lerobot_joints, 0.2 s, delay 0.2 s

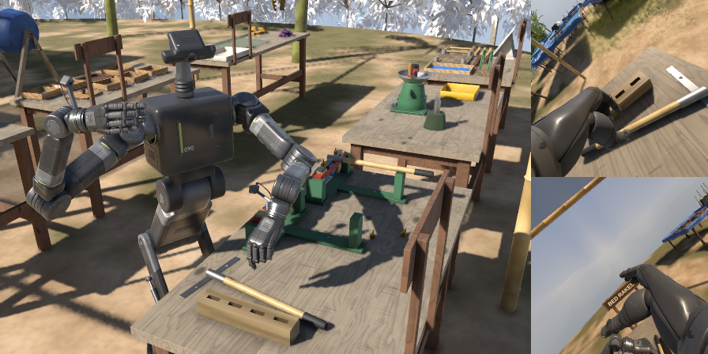R joints 29 62 26 118 -80 52 -109, 389 -308 584, 30 95 -1, 92 -28 28, 96, tips 15 -12 123, 21 106 124, 4 106 125, -13 107 122, -28 104 102. L joints 67 7 -61 63 74 -68 -23, 544 -70 126, -7 0 -100, -34 94 2, 21, tips 15 -21 124, 15 -72 125, 7 -43 75, -10 -40 66, -22 -39 60. Torso joints 340. Base. Camera 1592 -733 945, -76 50 -41, 56 83 -2
{"right_j1.pos": 29.1, "right_j2.pos": 61.9, "right_j3.pos": 26.3, "right_j4.pos": 118.2, "right_j5.pos": -79.8, "right_j6.pos": 52.2, "right_j7.pos": -108.9, "right_grip.pos": 100, "right_thumb_x.pos": 14.9, "right_thumb_y.pos": -12.0, "right_thumb_z.pos": 123.1, "right_index_x.pos": 21.1, "right_index_y.pos": 105.6, "right_index_z.pos": 124.2, "right_middle_x.pos": 3.9, "right_middle_y.pos": 106.3, "right_middle_z.pos": 125.3, "right_ring_x.pos": -12.5, "right_ring_y.pos": 106.7, "right_ring_z.pos": 121.6, "right_little_x.pos": -28.1, "right_little_y.pos": 104.4, "right_little_z.pos": 102.2, "left_j1.pos": 67.3, "left_j2.pos": 6.7, "left_j3.pos": -61.1, "left_j4.pos": 63.0, "left_j5.pos": 74.0, "left_j6.pos": -68.4, "left_j7.pos": -23.2, "left_grip.pos": 22, "left_thumb_x.pos": 15.2, "left_thumb_y.pos": -21.2, "left_thumb_z.pos": 124.3, "left_index_x.pos": 15.4, "left_index_y.pos": -71.9, "left_index_z.pos": 125.3, "left_middle_x.pos": 6.5, "left_middle_y.pos": -43.2, "left_middle_z.pos": 74.7, "left_ring_x.pos": -9.7, "left_ring_y.pos": -40.2, "left_ring_z.pos": 66.4, "left_little_x.pos": -21.6, "left_little_y.pos": -38.8, "left_little_z.pos": 60.0, "t1.pos": 339.8, "forward.pos": 0.0, "left.pos": 0.0, "turn_left.pos": 0.0}

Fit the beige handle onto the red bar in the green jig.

{"right_j1.pos": 29.1, "right_j2.pos": 61.9, "right_j3.pos": 26.3, "right_j4.pos": 118.3, "right_j5.pos": -79.8, "right_j6.pos": 52.2, "right_j7.pos": -108.8, "right_grip.pos": 100, "right_thumb_x.pos": 14.9, "right_thumb_y.pos": -12.0, "right_thumb_z.pos": 123.1, "right_index_x.pos": 21.1, "right_index_y.pos": 105.6, "right_index_z.pos": 124.3, "right_middle_x.pos": 3.9, "right_middle_y.pos": 106.3, "right_middle_z.pos": 125.3, "right_ring_x.pos": -12.6, "right_ring_y.pos": 106.7, "right_ring_z.pos": 121.6, "right_little_x.pos": -28.2, "right_little_y.pos": 104.3, "right_little_z.pos": 102.2, "left_j1.pos": 64.1, "left_j2.pos": 3.6, "left_j3.pos": -60.9, "left_j4.pos": 55.7, "left_j5.pos": 74.7, "left_j6.pos": -64.6, "left_j7.pos": -30.5, "left_grip.pos": 22, "left_thumb_x.pos": 15.3, "left_thumb_y.pos": -20.8, "left_thumb_z.pos": 124.4, "left_index_x.pos": 15.4, "left_index_y.pos": -71.4, "left_index_z.pos": 125.4, "left_middle_x.pos": 6.5, "left_middle_y.pos": -43.2, "left_middle_z.pos": 74.1, "left_ring_x.pos": -9.8, "left_ring_y.pos": -40.2, "left_ring_z.pos": 66.6, "left_little_x.pos": -21.4, "left_little_y.pos": -38.8, "left_little_z.pos": 60.1, "t1.pos": 339.9, "forward.pos": 0.0, "left.pos": 0.0, "turn_left.pos": 0.0}
